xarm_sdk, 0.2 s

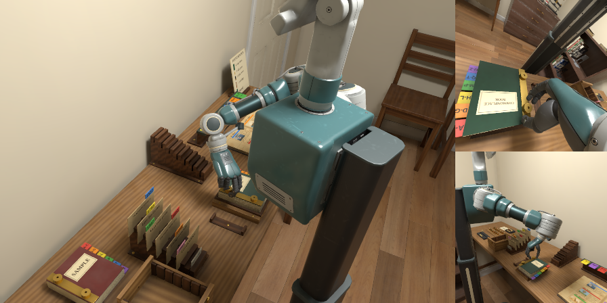R 334 -97 76, 1 -1 -100, -98 17 -1, 33, tips 15 23 124, 23 71 125, 6 71 126, -10 40 64, -21 39 59. Base. Camera -295 642 955, 53 -60 -60, -70 -71 9
arm.set_servo_cartesian([334.4, -97.1, 76.4, -179.6, -0.2, -100.0])
arm.set_gripper_position(295)
arm.move_thumb(15.0, 22.6, 124.5)
arm.move_index(23.4, 71.0, 125.5)
arm.move_middle(5.9, 70.8, 125.7)
arm.move_ring(-9.7, 40.4, 63.6)
arm.move_little(-21.3, 38.9, 58.8)
base.move(0.0, 0.0, 0.0)

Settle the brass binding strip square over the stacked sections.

arm.set_servo_cartesian([334.4, -97.0, 76.4, -179.6, -0.2, -100.0])
arm.set_gripper_position(298)
arm.move_thumb(14.9, 22.4, 124.3)
arm.move_index(23.4, 71.1, 125.5)
arm.move_middle(5.8, 70.4, 125.7)
arm.move_ring(-9.7, 40.4, 65.6)
arm.move_little(-21.3, 38.9, 59.8)
